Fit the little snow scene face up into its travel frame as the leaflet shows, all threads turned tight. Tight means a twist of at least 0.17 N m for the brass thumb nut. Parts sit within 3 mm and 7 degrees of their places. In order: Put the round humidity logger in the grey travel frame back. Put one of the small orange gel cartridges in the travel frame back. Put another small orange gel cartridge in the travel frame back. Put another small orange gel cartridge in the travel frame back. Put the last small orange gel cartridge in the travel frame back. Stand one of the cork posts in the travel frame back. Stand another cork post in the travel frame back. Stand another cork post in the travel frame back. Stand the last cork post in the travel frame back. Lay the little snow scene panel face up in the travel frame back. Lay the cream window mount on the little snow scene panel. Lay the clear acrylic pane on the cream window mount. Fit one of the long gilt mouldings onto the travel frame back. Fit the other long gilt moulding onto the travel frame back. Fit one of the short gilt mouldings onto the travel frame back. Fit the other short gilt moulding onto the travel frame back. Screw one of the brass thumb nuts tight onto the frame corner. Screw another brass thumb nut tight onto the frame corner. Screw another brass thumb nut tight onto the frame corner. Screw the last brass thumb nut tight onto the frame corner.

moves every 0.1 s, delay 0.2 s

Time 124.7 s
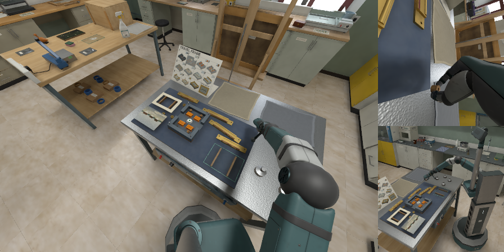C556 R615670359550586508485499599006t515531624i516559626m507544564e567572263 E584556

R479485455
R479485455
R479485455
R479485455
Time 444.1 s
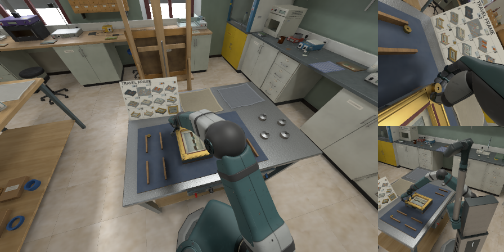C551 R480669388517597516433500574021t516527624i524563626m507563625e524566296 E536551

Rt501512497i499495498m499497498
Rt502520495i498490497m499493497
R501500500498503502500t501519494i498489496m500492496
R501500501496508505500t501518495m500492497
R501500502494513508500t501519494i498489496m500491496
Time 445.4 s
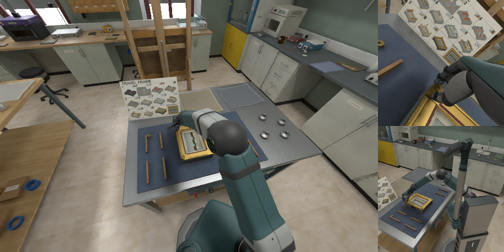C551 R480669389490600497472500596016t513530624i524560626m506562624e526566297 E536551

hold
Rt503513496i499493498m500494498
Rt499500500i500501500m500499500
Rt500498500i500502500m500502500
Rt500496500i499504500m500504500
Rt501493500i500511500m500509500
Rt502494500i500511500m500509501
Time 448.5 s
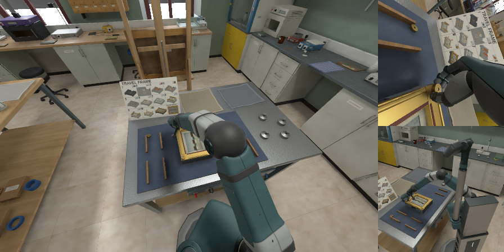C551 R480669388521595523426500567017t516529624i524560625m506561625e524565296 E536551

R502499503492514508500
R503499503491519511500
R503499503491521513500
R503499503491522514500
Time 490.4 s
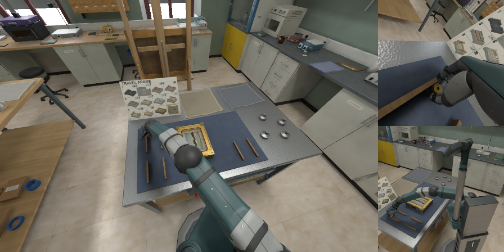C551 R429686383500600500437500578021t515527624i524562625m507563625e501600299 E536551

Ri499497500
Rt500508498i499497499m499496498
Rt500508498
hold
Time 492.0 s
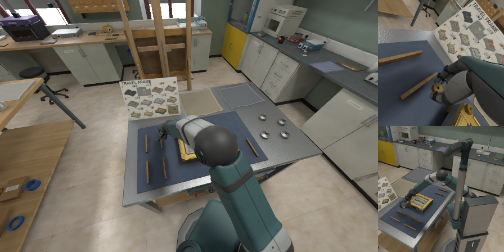C551 R466669369500600501448499585018t515529624i524562625m506562625e521558288 E536551

R553491481500507500500
R553491482499507499500
R553491482499508499500
R554491483499509500500
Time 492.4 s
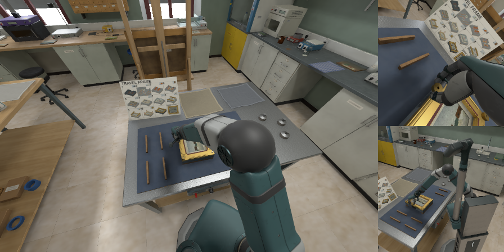C551 R488665360500600501456499590018t515529624i524562625m506562625e532547281 E536551

R554491482499509499500
R554491482500509499500
R554491482500510499500
R554491483500511500500
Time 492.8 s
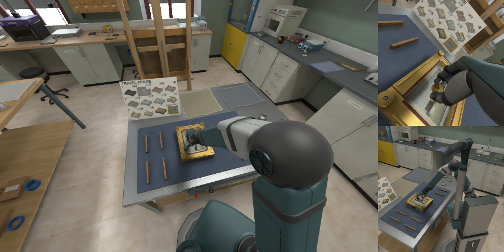C551 R513661351500600500470500595018t515529624i524562625m506562625e542539272 E536551

R552493483499511500500
R542505487499509499500
R529517492499506499500
R516515497
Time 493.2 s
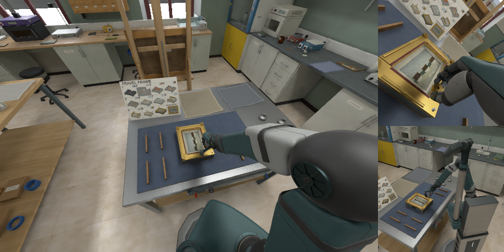C551 R531658344500600500483500599018t515529624i524562625m506562625e549535265 E536551

hold
hold
hold
hold
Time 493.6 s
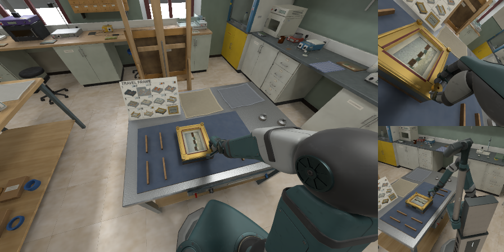C551 R536663342501600500487501599018t515529624i524562625m506562625e550536267 E536551

hold
R501505500501502501500
R501510500
R500510501500502501500
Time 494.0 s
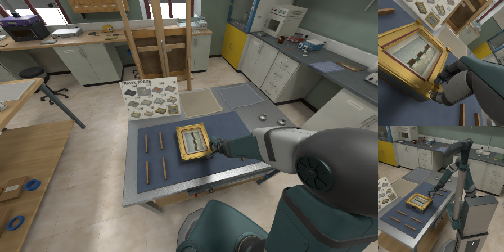C551 R537663343501600500487500599018t515529624i524562625m506562625e550537268 E536551

R500508501
R500506500
R500507499
hold
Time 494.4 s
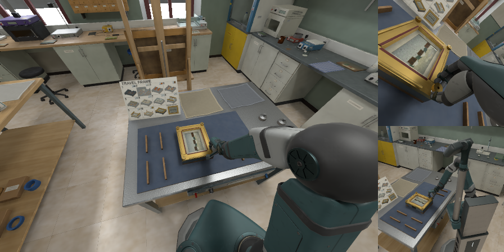C551 R537667343499600500490499599018t515529624i524562625m506561625e549538271 E536551

hold
Rt502511497m500495498
hold
Rt502508498i499496499m500497499
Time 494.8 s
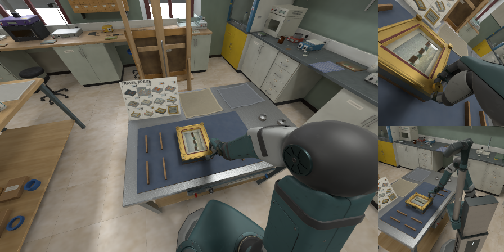C551 R537669343499600500489500599018t515529624i524562625m506561625e549539272 E536551

R499500500501500500500t500503500i500499500m500499500
R499499499503499500500t499499500i500501500m500501500
R499498499507499500500t499497500i500503500m500503500
R500496499510499501500t500495500i500505500m500505500
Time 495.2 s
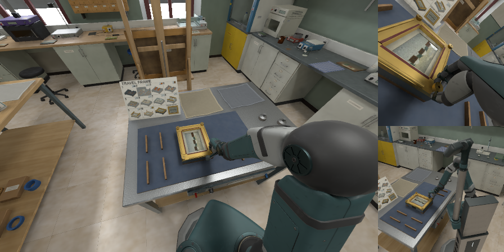C551 R536669343499600501489499599019t515528625i524562625m506562625e549539272 E536551

R500494500511500501500t501490499i500511500m500512500
R500493502510500501500t501493500i500509500m500510500
R499495503508500501500t500497500
R498498504505499500500
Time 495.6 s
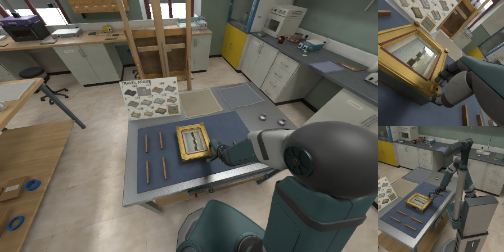C551 R536666344498599517488483598039t515519624i524572625m506572625e549538272 E536551

R494499506502498500500t500501500
R490499509500498500500
R490500511500498500500
R492501512t502507499
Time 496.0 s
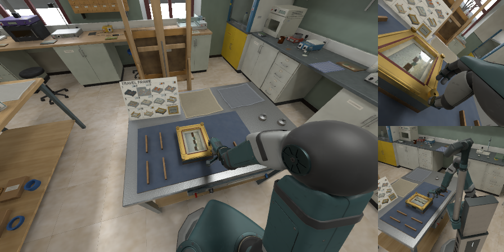C551 R534665346497598521486479597046t514513625i524574625m506574625e548539273 E536551

R497501514t501510499
R502500514500501500500t498512499
R507500511500502500500t496510499
R510500507500502500500t493508499
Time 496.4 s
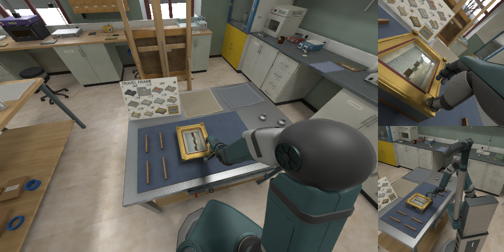C551 R533666351497598521486479597042t521517625i524574625m506574625e548540275 E536551

R512500502500503500500t492504499
R512500498500503500500t497498500
R510500494t500495501
R508500490500501500500t501493501
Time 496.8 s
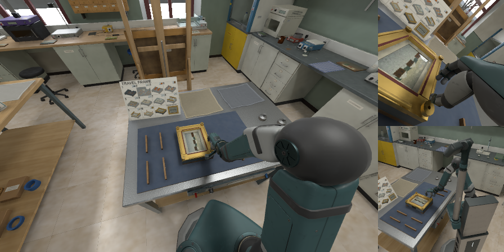C551 R536666352497598521490479597034t514525623i524574625m506574625e549541276 E536551

R504500487t501491501
R499500486500499500500t502489501
R493501488500498500500t503488502
R489502491499497500500t506488502
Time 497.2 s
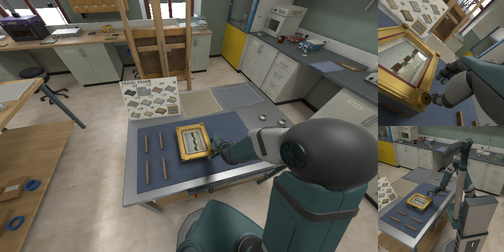C551 R539665349498598522491478597033t512526623i524574625m506574625e550539273 E536551

R486503496499497500500t509489502
R486504501500497500500t511491501
R488505506500498501500t512494501
R491506510500499501500t511496501
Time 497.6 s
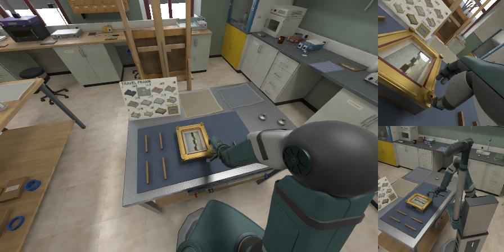C551 R535664347497598521486479597042t509517624i524574625m506574625e548539273 E536551

R496506512t512500501
R500505513501501501500t508504501
R506501511501502501500t501505500
R511499506501503500500t499505500
